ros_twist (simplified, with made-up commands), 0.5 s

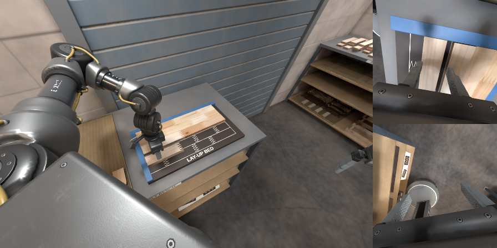R 506 -331 230, 0 0 -100, 0 -100 0, 110. L 360 322 69, 0 0 -100, 59 81 1, 54. Base. Head 29 49. Camera 120 36 649, 58 32 -75, 48 -88 0

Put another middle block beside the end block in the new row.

right_twist: {linear: {x: 0.000, y: 0.000, z: 0.000}, angular: {x: 0.00, y: 0.00, z: 0.00}}
right_gripper: {position: 0.110}
left_twist: {linear: {x: -0.110, y: 0.196, z: 0.009}, angular: {x: 0.00, y: 0.00, z: -0.60}}
left_gripper: {position: 0.058}
cmd_vel: {linear: {x: 0.000, y: 0.000}, angular: {z: 0.000}}
head: {pan: 0.00, tilt: 0.00}
